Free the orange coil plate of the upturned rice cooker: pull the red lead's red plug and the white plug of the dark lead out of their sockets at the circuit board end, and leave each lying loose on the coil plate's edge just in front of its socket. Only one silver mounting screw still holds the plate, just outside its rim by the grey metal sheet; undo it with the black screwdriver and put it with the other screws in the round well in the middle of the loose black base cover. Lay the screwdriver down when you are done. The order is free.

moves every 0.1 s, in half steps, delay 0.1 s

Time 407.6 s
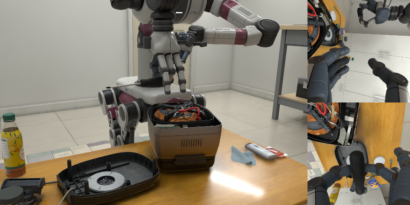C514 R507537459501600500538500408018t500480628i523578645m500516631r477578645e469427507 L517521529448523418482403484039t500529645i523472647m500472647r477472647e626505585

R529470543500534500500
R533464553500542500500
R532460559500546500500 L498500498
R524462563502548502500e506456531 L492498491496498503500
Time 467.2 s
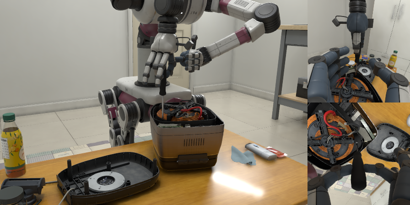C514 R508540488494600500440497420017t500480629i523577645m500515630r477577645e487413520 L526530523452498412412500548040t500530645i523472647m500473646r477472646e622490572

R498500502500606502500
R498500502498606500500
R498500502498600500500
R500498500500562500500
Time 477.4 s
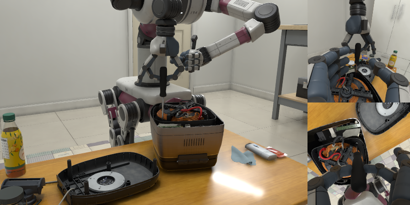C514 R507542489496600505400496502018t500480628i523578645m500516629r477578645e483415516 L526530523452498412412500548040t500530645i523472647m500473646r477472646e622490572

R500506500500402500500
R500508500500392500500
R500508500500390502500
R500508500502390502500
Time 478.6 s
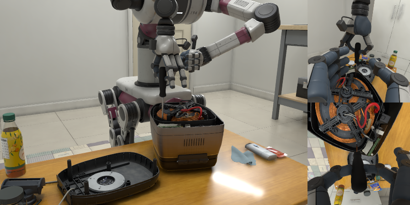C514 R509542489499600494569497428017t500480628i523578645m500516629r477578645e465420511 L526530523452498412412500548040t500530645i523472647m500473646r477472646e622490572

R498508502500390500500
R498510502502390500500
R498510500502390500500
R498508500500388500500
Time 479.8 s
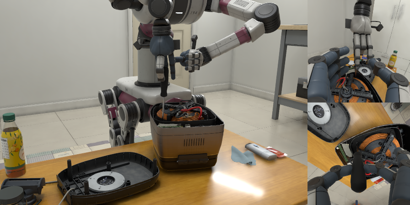C514 R508542490504600504500496600017t500480628i523578645m500516629r477578645e445435506 L526530523452498412412500548040t500530645i523472647m500473646r477472646e622490572

R498510498500390500500
R498510498500390500500
R498508498502390502500
R498510498502390502500
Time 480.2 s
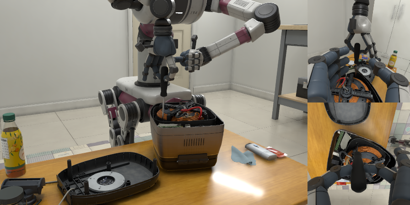C514 R508542489500600506429496570017t500480628i523578645m500516629r477578645e445438505 L526530523452498412412500548040t500530645i523472647m500473646r477472646e622490572

R498510498500414500500
R496510501500456500500
R498510500
hold
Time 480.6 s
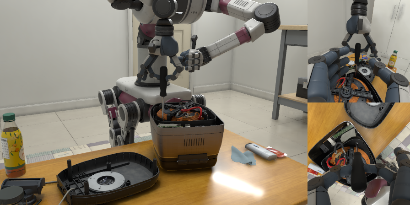C514 R507542489498600506408496538017t500480628i523578645m500516629r477578645e445439504 L526530523452498412412500548040t500530645i523472647m500473646r477472646e622490572

hold
R498504500e493514497
R498498500e487516498
R498490500e486510501
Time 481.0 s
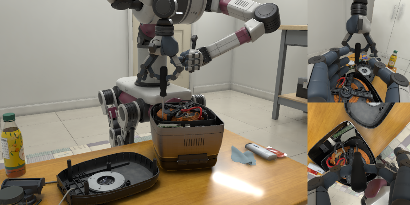C514 R507541489498600506408496538017t500480628i523578645m500516630r477578645e444441504 L526530523452499412412500548040t500530645i523472647m500473646r477472646e622490572

R500484502500498500500e488504502
R500482502t500516491i500498500m500473482r500499500e488506502
R500480500t500513493i500496501m500478486r500496502e486506503
R500472500t500509495i500496501m500483490r500495502e484508503 L497502493
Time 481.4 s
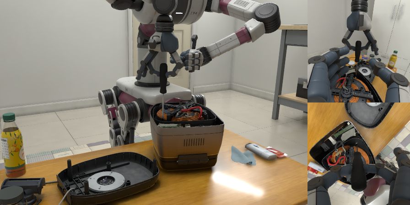C514 R507537489498600506407496537017t500480629i523576646m500515630r477576646e441442505 L526530523452498412412500548040t500530645i523472647m500473646r477472646e622490572

R500464500t500509496i500499501m500484492r500498501e487502505 L491502483
R500456502i500501500m500484491r500501499e485496507 L484502472
R503452506e485504505 L481502463
R504454511i500502499r500503499e483506505 L479504457502500500500
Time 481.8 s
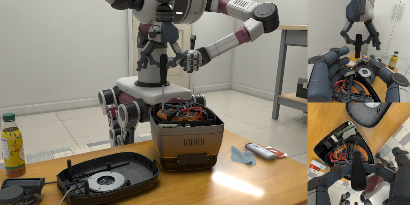C514 R508528490498600506407496537017t500480629i523575646m500515630r477575646e437442506 L523530517452498412412500548040t500530645i523472647m500473646r477472646e619489570

R505458515e488508502 L478502459
R507464515e491498504 L482502471
R506478511e498494502 L490502478502498500500
R503486507i500501500e500494502
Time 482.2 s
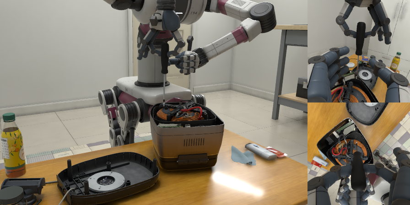C514 R509521493498600506407496537017t500480629i523577645m500515630r477577646e435442507 L520530510452499412412500548040t500530645i523472647m500473646r477472646e615489567

L498502498
hold
hold
hold
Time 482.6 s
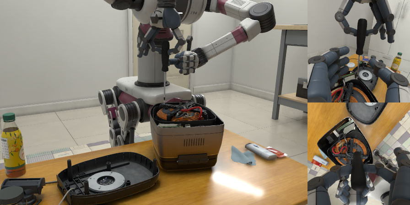C514 R509520493498600506407496537017t500480629i523578645m500515630r477577646e435442507 L519530510452500412412500548040t500530645i523472647m500473646r477472646e614489567

L500500500
hold
L497500494
L491502487
L483504477
L477504464
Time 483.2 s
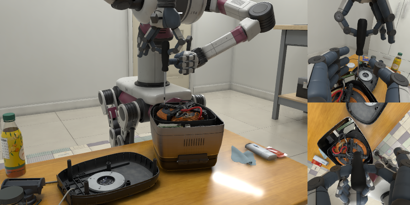C514 R509520493498600506407496537017t500480629i523578645m500515630r477577646e435442507 L518531508452500412412500548040t500530645i523472647m500473646r477472646e612489566

L474504460
L479504465
L483502473
L485500474500502498500
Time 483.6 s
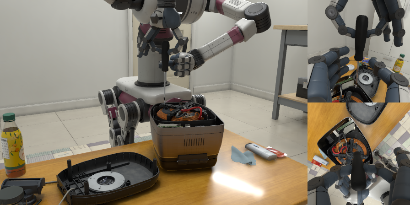C514 R509520493498600506407496537017t500480629i523578645m500515630r477577646e435442507 L513531500453499412412500547040t500530645i523472647m500473646r477472646e607490564

L485500476
L490500480
L491500487
hold
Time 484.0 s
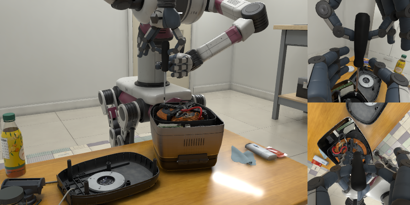C514 R509520493498600506407496537017t500480629i523578645m500515630r477577646e435442507 L511531495452499412412501548040t500530645i523472647m500473646r477472646e604489562

L500500498
Lt500496500i500504500m500504500r500504500
Lt500495500i500505500
Lt500495500i500505500m500504500r500505500
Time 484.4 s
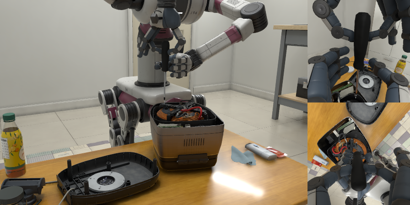C514 R509520493498600506407496537017t500480629i523578645m500515630r477577646e435442507 L510531495452500412412501548037t500529645i523474647m500474646r477473646e604489562

Lt500495500i500505500m500504500r500504500
Lt500495500i500505500m500504500r500504500
Lt500495500i500505500m500504500r500504500
Lt500495500i500505500m500504500r500504500
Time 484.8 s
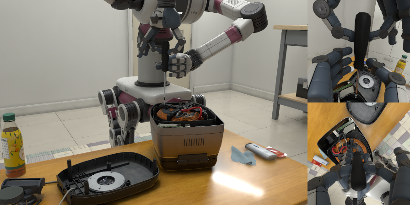C514 R509520493498600506407496537017t500480629i523578645m500515630r477577646e435442507 L510531495452500412412501548027t500523645i523480647m500479646r477478646e604489562

Lt500495500i500505500m500504500r500504500
Lt500495500i500501500m500504500r500504500
Lt500501500m500504500r500504500
Lt500501499m500504500r500504500
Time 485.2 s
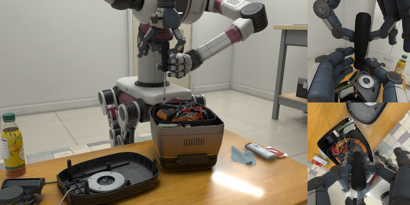C514 R509520493498600506407496537017t500480629i523578645m500515630r477577646e435442507 L511531495452500412412501548018t500519645i523482647m500483646r477483646e604489562

Lm500499500r500504500
Lr500504500
Lr500504500
Lt500501500r500504500
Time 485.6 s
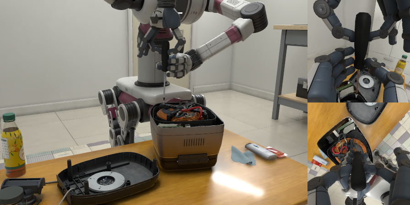C514 R509520493498600506407496537017t500480629i523578645m500515630r477577646e435442507 L511531495452500412412501548020t500521644i523482647m500483646r477487646e604489562

Lr500504500
Lr500505500
Lr500505500
Lr500505500
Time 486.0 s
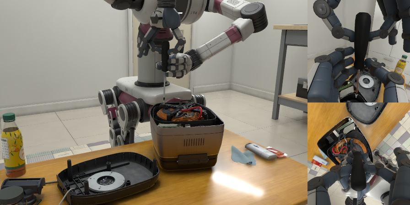C514 R509520493498600506407496537017t500480629i523578645m500515630r477577646e435442507 L511531495452500412412501548021t500521644i523482647m500482646r477492647e604489562

Lt500494498i500505498m500504499r500503498
Lt500486495i500509497m500508497r500506496
Lt500480492i500512496m500511496r500508495
Lm500508497
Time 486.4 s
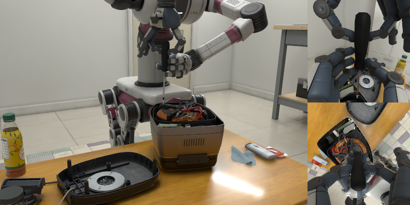C514 R509520493498600506407496537017t500480629i523578645m500515630r477577646e435442507 L511531495452500412412501548016t500519644i523483646m500485646r477494646e604489562

Li500512496m500509497r500509496
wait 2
Rt500505497m500492496
Rt500499500m500499500
Rt500498500m500501500
Rt500497500m500502500
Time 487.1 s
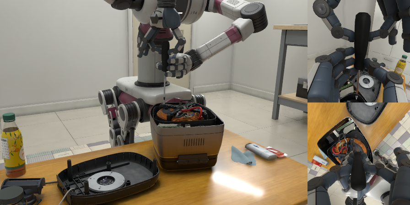C514 R509520493498600506407496537021t500478629i523578645m500517631r477577646e435442507 L511531495452500412412501548015t500518644i523483646m500485645r477494646e604489562

Rt500496500m500503500
Rt500493500i500507496m500509500r500507496
Ri500514492m500510500r500514492
Rt500496500i500519488m500507500r500517490
Ri500516490r500513492
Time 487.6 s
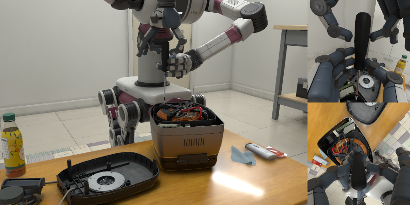C514 R509520493498600506407496537035t500472629i523586641m500525631r477586641e435442507 L510531495452500412412501548015t500518644i523484646m500485645r477494646e604489562

Ri500511492r500511492
Ri500507495r500509493
hold
R500496500i500502498
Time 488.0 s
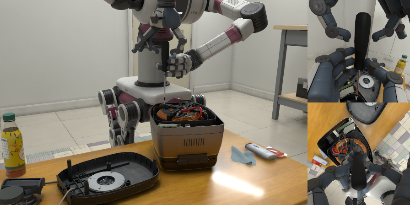C514 R509520493498600506407496537038t500471629i523601630m500527631r477600632e435442507 L510531495452500412412501548015t500518644i523484646m500485645r477494646e604489562

R500486500i500501499e498502500
R500472500i500503497r500501499e492506502
R500458500e490508502
R500448500e490508502
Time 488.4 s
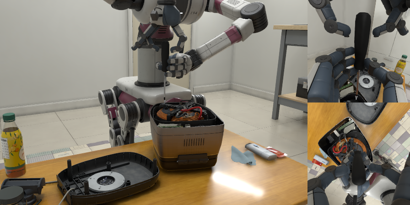C514 R509516493498600506407496537038t500471629i523600631m500527631r477602630e434443507 L510531495452500412412501548015t500518644i523484646m500485645r477494646e604489562

R500444500e496498503
R500452500e498496502
R500464500e498500500
R500480500
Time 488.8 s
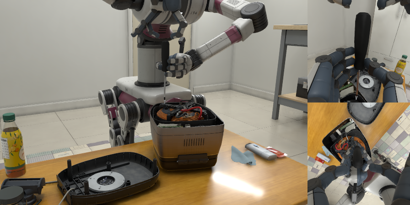C514 R509506493498600506407496537038t500471629i523600631m500527631r477602629e433443507 L511531495452500412412501548015t500518644i523484646m500485645r477494646e604489562

hold
hold
Lr500508497
hold
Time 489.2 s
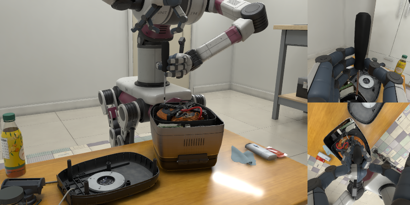C514 R509504493498600506407496537038t500471629i523600631m500527631r477602629e433443507 L510531495452500412412501548015t500518644i523484646m500485645r477494646e604490562

hold
hold
L498500502497500494500
L494500503493500485500
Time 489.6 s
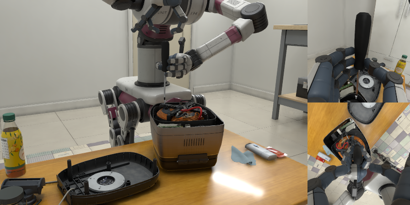C514 R509504493498600506407496537038t500471629i523600631m500527631r477602629e433443507 L510531495452500412412501548015t500518644i523484646m500485646r477494646e604489562

L491498506484500472500
R500500500500502500500t500505500i500502498m500496500 L487498509478500461500
R504500497500508500500m500495500 L485498509475500456500
R507500497500518500500t500505500m500495500 L485498509472500452500
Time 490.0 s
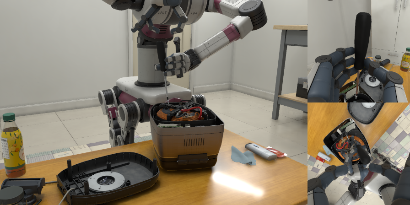C514 R509504493498600506408496538037t500472629i523600631m500526631r477602629e433443507 L509531496452500412415522547015t500518644i523484646m500485646r477494646e601486560

R515502493498534500500m500495500 L485498509470500451500
R520502490498548500500t500503500m500495500 L483498509472500450500
R526504487498558500500 L483498509472498450500
R528504486498560500500t500503499m500498500e523496493 L483498509472498450500e468480494
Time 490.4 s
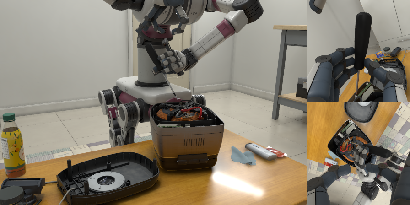C514 R513504491499600506422496562025t500477630i523600632m500519631r477602629e437441506 L505531498452500412432563537015t500518644i523484646m500485646r477494646e591477555

R528504486496560501500t500500499m500498499e523496493 L485498509472500450500e481494498
R526502487496560501500t500504497i500501499m500491496r500496503e523492493 L485498509472500450500e494504499
R526504487498560500500t500500499i500503497m500498499r500501500e524492495 L484500511472500450500e496512501
R528502486498562498500t500505498i500501499m500494497r500497502e524490495 L483498509472500450500e503518504
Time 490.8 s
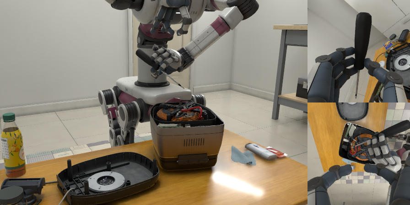C514 R518505488500600504457497590017t500479628i523599632m500514629r477601631e442439505 L502531500452500412461590521015t500518644i523484646m500485646r477494646e589478555

R526502489496562499500t500501501i500504496m500505502r500502498e524490495 L486496511472500452500e498512502
R522508490496560501500 L487498509476500458500e496506499
R515516491498560502500i500504496 L489500506482502469500e496504499
R505522495498560502500i500502498 L493500503488500480500e500506500
